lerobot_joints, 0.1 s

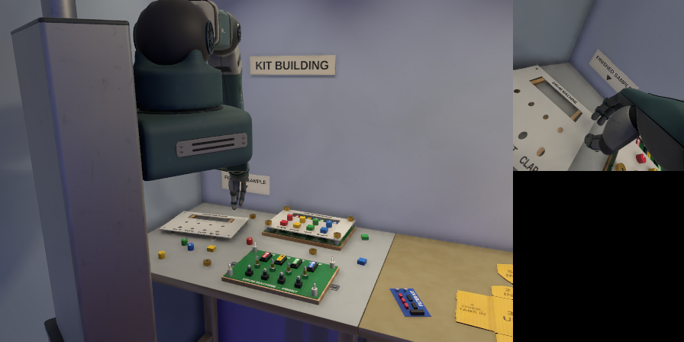R joints -48 79 76 -12 9, 471 484 95, -7 7 -100, 76 65 -1, 27, tips 15 26 123, 23 68 125, 6 69 125. Torso joints 901. Base. Camera -223 -601 550, 56 79 -26, 81 -58 -1
{"j1.pos": -47.8, "j2.pos": 79.2, "j3.pos": 76.5, "j4.pos": -12.3, "j5.pos": 9.4, "grip.pos": 28, "thumb_x.pos": 15.2, "thumb_y.pos": 26.4, "thumb_z.pos": 123.4, "index_x.pos": 23.5, "index_y.pos": 68.2, "index_z.pos": 124.6, "middle_x.pos": 6.4, "middle_y.pos": 68.5, "middle_z.pos": 124.7, "t1.pos": 900.6, "forward.pos": 0.0, "left.pos": 0.0, "turn_left.pos": 0.0}

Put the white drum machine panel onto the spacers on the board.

{"j1.pos": -50.8, "j2.pos": 83.1, "j3.pos": 66.2, "j4.pos": -6.4, "j5.pos": 10.9, "grip.pos": 34, "thumb_x.pos": 15.2, "thumb_y.pos": 22.6, "thumb_z.pos": 124.6, "index_x.pos": 23.5, "index_y.pos": 70.5, "index_z.pos": 125.7, "middle_x.pos": 6.3, "middle_y.pos": 70.9, "middle_z.pos": 126.0, "t1.pos": 900.6, "forward.pos": 0.0, "left.pos": 0.0, "turn_left.pos": 0.0}
